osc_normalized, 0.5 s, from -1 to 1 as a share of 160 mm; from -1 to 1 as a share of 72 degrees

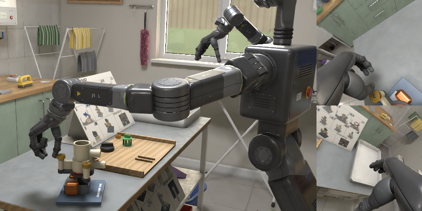R 393 -189 370, 0 0 -100, 100 0 0, 96, tips 15 -12 123, 21 106 124, 4 106 125, -13 107 122, -28 104 102. L 439 645 126, -11 -9 -99, -91 -40 14, 24, tips 11 -32 123, 24 -71 125, 6 -70 125, -10 -41 66, -22 -40 59. Base. Camera -451 1282 539, 59 -77 -23, -79 -61 4

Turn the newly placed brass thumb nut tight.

[-0.004, -0.002, 0.001, 0.000, 0.000, 0.000, -1.00, 0.000, 0.000, 0.000, 0.000, 0.000, 0.000, 0.000, 0.000, 0.000, 0.000, 0.000, 0.000, 0.000, 0.000, 0.000, -0.132, -0.029, 0.004, 0.000, 0.000, 0.000, 0.30, -0.003, 0.025, 0.001, 0.000, 0.000, 0.000, 0.000, 0.000, 0.000, 0.000, 0.000, 0.000, 0.000, 0.000, 0.000, 0.001, 0.001, -0.001]
